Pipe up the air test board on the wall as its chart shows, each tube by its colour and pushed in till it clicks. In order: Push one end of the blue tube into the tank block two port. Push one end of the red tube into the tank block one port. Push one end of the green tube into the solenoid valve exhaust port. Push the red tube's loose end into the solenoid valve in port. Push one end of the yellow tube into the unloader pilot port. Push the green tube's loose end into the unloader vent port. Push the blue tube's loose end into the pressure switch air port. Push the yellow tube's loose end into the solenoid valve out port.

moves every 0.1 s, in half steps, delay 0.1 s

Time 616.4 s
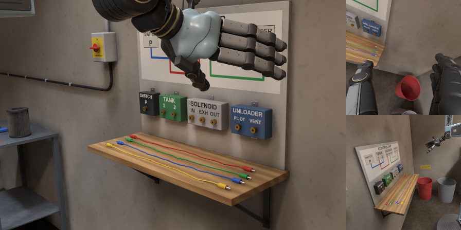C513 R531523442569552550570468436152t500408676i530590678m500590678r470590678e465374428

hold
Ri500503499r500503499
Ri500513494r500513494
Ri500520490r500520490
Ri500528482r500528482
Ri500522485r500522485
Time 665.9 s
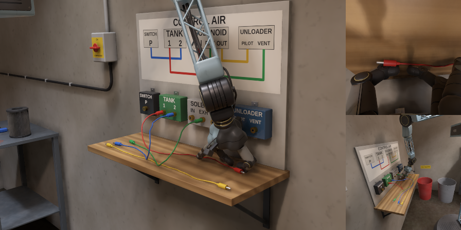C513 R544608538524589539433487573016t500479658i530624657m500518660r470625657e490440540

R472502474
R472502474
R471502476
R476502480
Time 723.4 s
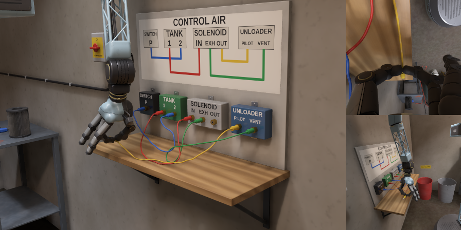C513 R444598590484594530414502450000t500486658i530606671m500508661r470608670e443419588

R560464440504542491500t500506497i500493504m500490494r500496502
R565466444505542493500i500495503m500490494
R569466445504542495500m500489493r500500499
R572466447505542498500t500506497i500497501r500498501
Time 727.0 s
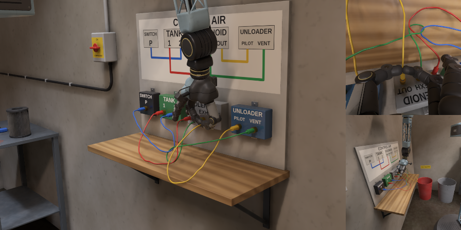C513 R521579558503595530439478576000t500486658i530603673m500507661r470603673e488401526

R520500521t500505497i500497501m500492495r500496502e492506525
R522498521t500506497i500497502m500491494r500495502e493506523
R522496521t500507497i500496502m500489494r500495502e493502519
R519496518i500495502m500488493e493502517
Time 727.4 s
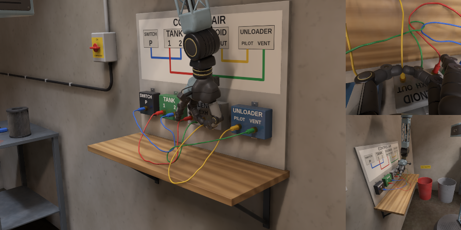C513 R523579560503595530439478576000t500486658i530601674m500508661r470599674e487402529

Ri500497501e496502511
Rt500507496i500497501r500497502
Ri500497501
hold
hold
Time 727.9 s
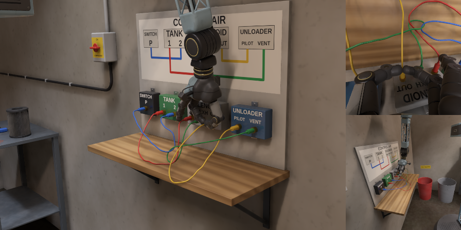C513 R523579560503595530439478576000t500486658i530598675m500508661r470598675e487403530

hold
R508498507
R500500500500502500500m500489493
R499500497t500501498i500506497m500497495r500505497
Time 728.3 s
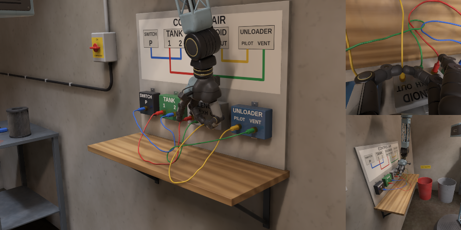C513 R523579560503595531439477576000t500486658i530596675m500508662r470597675e487402529

R496498499t500490501i500519489m500512498r500518489
R493488495t500483501i500519489m500522499r500516490
R490476492499500497500t500481502i500521486m500522501r500523484
R487470489500500496500t500487501i500513490m500515501r500516488e502466456
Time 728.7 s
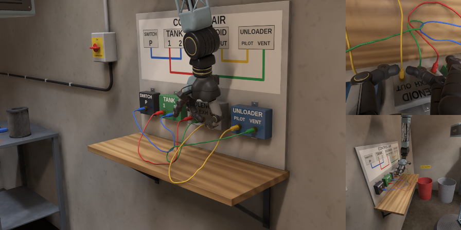C513 R522577560503595531439478576021t500476659i530613666m500521660r470612667e487401529

R484468487503502493500i500509493r500511492e507466438
R482468485503502493500e503466448
R481468488503502493500t500500499i500502498e491464479
R476470491501500492500
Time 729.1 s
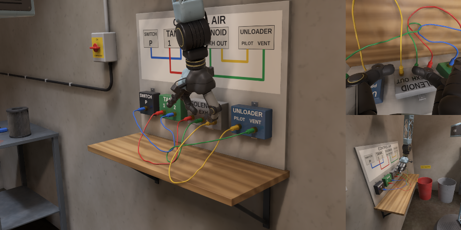C513 R520571557508595531439480576040t500467659i530624657m500530660r470626656e487394519

R474472485500500489500
R473472481499502487500e457468565
R475472482499504487500e461472556
R474474479499504487500e464474548
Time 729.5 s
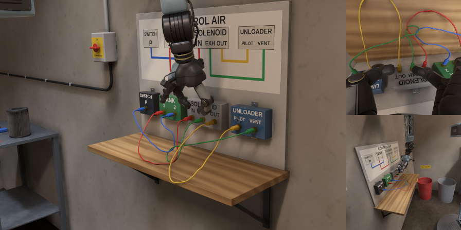C513 R515565554515594532438484577040t500467658i530624657m500531660r470624658e480386527

R473474481499502487500e464476542
R464470471498502488500e463472535
R448460452497502490500e461464528
R441458442e468460509
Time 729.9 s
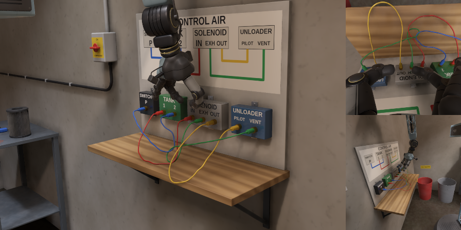C513 R508558548525592530439491578040t500468658i530625657m500531660r470624658e473381536

R450466448503500499500e487470484
R469480464504498501500e499482474
R489492483e505492483
R497500497e502498494
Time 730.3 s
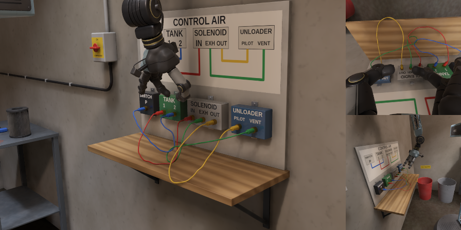C513 R499551539527591532438491578040t500468658i530625657m500531660r470624658e469374534

Re501502498
hold
hold
hold
